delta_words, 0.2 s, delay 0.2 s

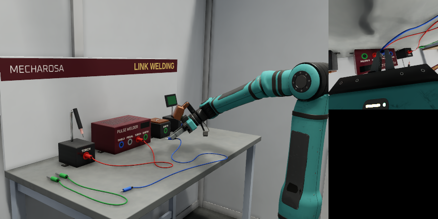R 50 378 1423, -78 62 -5, 5 -1 -100, 11. Base. Camera 452, 0 17 99, 100 -2 0

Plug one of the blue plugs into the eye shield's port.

R right 50 down 1 away 110 tipaway 1 cw 11 close 11 B500500500
